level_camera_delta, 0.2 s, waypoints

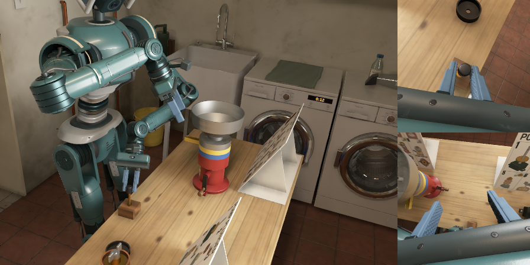R -22 491 1086, 47 88 0, 0 0 -100, 80. L -184 809 1116, -4 79 -61, -100 0 7, 24. Base. Camera 914, 3 46 89, 100 -7 0

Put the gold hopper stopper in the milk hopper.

L500500500500500500489 B500500500
